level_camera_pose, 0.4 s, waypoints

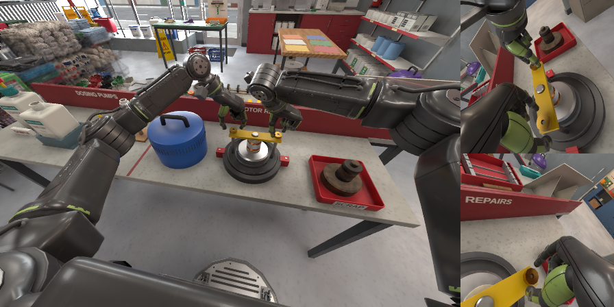R 172 349 423, 0 100 1, 90 -1 43, 21, tips 12 22 124, 16 72 126, 7 45 63, -10 43 56, -22 41 51. L 11 350 453, 0 100 0, -100 0 -3, 30, tips 15 -16 124, 15 -78 125, 7 -44 74, -10 -41 66, -22 -39 59. Base. Camera 521, 0 74 67, 100 0 0
R543587356500600501590499543021t500500500i500500500m500500500r500500500l500500500 L503588363500600500400500497030t500500500i500500500m500500500r500500500l500500500 B500500500

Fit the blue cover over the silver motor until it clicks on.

R545579354501600503583497556029t502493500i499506499m500499511r500499508l500499506 L500579363503600502401503483030
